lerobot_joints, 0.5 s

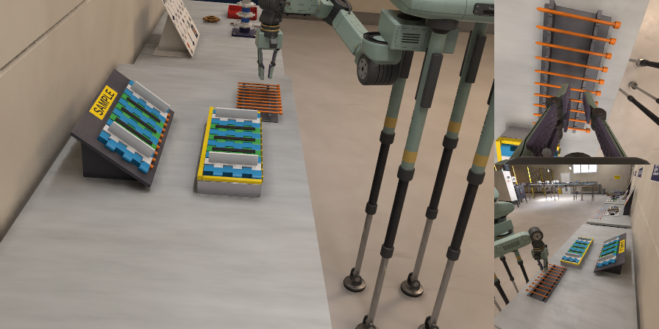R joints 77 105 -69 121 -66 99 -49, 590 -81 119, 0 0 -100, -99 -15 0, 19. Torso joints 619. Base. Camera 717 1834 769, -4 -88 -47, -100 1 7
{"j1.pos": 77.0, "j2.pos": 105.2, "j3.pos": -69.2, "j4.pos": 121.5, "j5.pos": -65.8, "j6.pos": 99.0, "j7.pos": -49.4, "grip.pos": 16, "t1.pos": 619.1, "forward.pos": 0.0, "left.pos": 0.0, "turn_left.pos": 0.0}

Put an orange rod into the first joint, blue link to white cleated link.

{"j1.pos": 66.2, "j2.pos": 104.0, "j3.pos": -71.0, "j4.pos": 123.1, "j5.pos": -67.6, "j6.pos": 97.7, "j7.pos": -81.0, "grip.pos": 16, "t1.pos": 618.7, "forward.pos": 0.0, "left.pos": 0.2, "turn_left.pos": 0.0}
